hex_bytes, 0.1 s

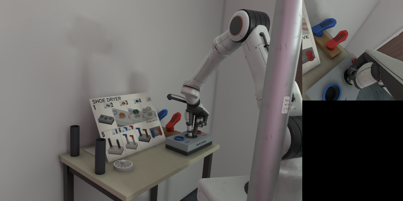R 239 403 1228, 0 100 0, 46 0 89, 2, tips 22 53 176, 33 75 177, 9 77 178, -14 61 79, -31 59 72. Camera 481, 1 19 98, 100 -6 0

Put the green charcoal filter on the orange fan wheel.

7FF7FE7F8800800800FBD8067D980D81380F80980082080D800800800800800800
